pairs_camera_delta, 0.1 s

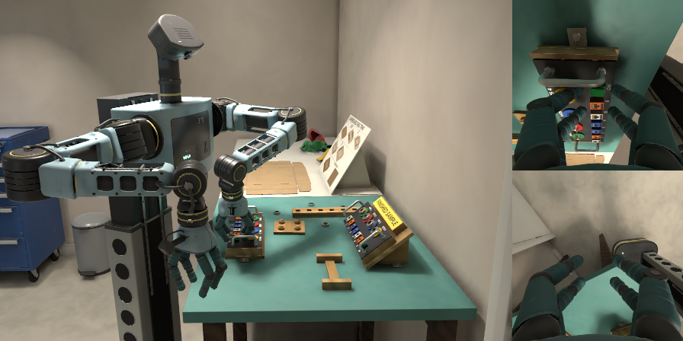R -119 230 890, 3 97 26, -86 -11 51, 38, tips 18 -27 131, 19 27 131, -19 26 131, -19 -26 131. L -61 184 1280, 3 85 53, -100 3 1, 37, tips 19 25 131, 19 -27 131, -19 -24 131, -19 24 131. Base. Camera 561, -3 -97 -26

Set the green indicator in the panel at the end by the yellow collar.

R: position x=+0 y=+0 z=+0 grip=+1 thumb thumb_x=+0 thumb_y=+0 thumb_z=+0 index index_x=+0 index_y=+1 index_z=+0 middle middle_x=+0 middle_y=+0 middle_z=+0 ring ring_x=+0 ring_y=+0 ring_z=+0 | L: position x=-1 y=-4 z=+0 grip=+1 thumb thumb_x=+0 thumb_y=+0 thumb_z=+0 index index_x=+0 index_y=-2 index_z=+0 middle middle_x=+0 middle_y=-1 middle_z=+0 ring ring_x=+0 ring_y=+0 ring_z=+0 | base forward=+0 left=+0 turn_left=+0.0
